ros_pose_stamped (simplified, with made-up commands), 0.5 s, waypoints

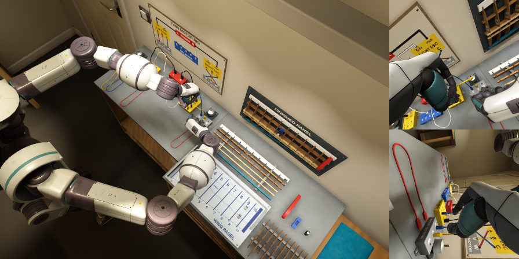R 787 -338 94, 69 39 -61, -30 92 24, 14, tips 21 34 153, 23 82 155, 9 54 93. L 784 -292 237, -1 0 -100, -100 -1 1, 0, tips 24 -50 134, 28 -66 135, 9 -56 79. Base. Camera 286 -821 1421, 30 31 -90, 70 -71 -1
right_pose: {position: {x: 0.7873, y: -0.3381, z: 0.0942}, orientation: {x: -0.091, y: 0.893, z: 0.174, w: 0.405}}
right_gripper: {position: 0.0136}
right_thumb: {thumb_x: 0.0214, thumb_y: 0.0338, thumb_z: 0.1532}
right_index: {index_x: 0.0229, index_y: 0.0819, index_z: 0.1546}
right_middle: {middle_x: 0.0089, middle_y: 0.0536, middle_z: 0.0925}
left_pose: {position: {x: 0.7840, y: -0.2915, z: 0.2367}, orientation: {x: 0.710, y: -0.705, z: -0.001, w: 0.003}}
left_gripper: {position: 0.0000}
left_thumb: {thumb_x: 0.0242, thumb_y: -0.0501, thumb_z: 0.1340}
left_index: {index_x: 0.0277, index_y: -0.0660, index_z: 0.1353}
left_middle: {middle_x: 0.0090, middle_y: -0.0559, middle_z: 0.0791}
base: {forward: 0.0000, left: 0.0000, turn_left: 0.000}

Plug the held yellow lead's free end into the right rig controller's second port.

right_pose: {position: {x: 0.7547, y: -0.2810, z: 0.1258}, orientation: {x: 0.048, y: 0.885, z: 0.151, w: 0.438}}
right_gripper: {position: 0.0132}
right_thumb: {thumb_x: 0.0213, thumb_y: 0.0335, thumb_z: 0.1526}
right_index: {index_x: 0.0223, index_y: 0.0820, index_z: 0.1542}
right_middle: {middle_x: 0.0089, middle_y: 0.0538, middle_z: 0.0928}
left_pose: {position: {x: 0.7839, y: -0.2917, z: 0.2360}, orientation: {x: 0.710, y: -0.705, z: -0.001, w: 0.003}}
left_thumb: {thumb_x: 0.0264, thumb_y: -0.0651, thumb_z: 0.1250}
left_index: {index_x: 0.0300, index_y: -0.0538, index_z: 0.1279}
left_middle: {middle_x: 0.0090, middle_y: -0.0558, middle_z: 0.0797}
base: {forward: 0.0001, left: -0.0001, turn_left: 0.000}
